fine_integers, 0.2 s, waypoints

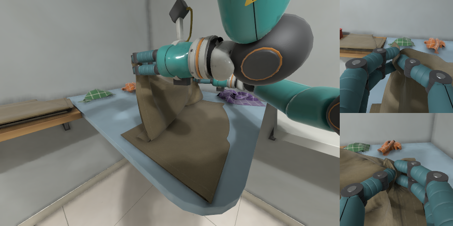R 770 -133 82, 64 77 -6, 77 -64 1, 0, tips 0 -8 145, 12 5 146, -12 5 146. L 493 68 158, 64 77 -7, 77 -64 0, 0, tips 0 8 145, 12 -4 146, -12 -5 146. Base. Head 0 25. Camera 194 0 168, 91 0 -42, 0 -100 0
76981,-13350,8160,-17600,-8290,-16579,0,0,-831,14481,1151,468,14602,-1152,540,14577,49322,6813,15827,-17657,-8310,-16462,0,0,845,14489,1152,-366,14591,-1151,-490,14599,0,0,0,-12,4368

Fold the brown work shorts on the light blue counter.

77911,-12254,9281,-17108,-8062,-16946,0,0,1875,12810,1152,-1620,13423,-1152,-1541,13471,50895,8755,17717,-17134,-8044,-16857,0,0,-1928,12750,1151,1808,13347,-1151,1571,13490,12,5,0,5,4369
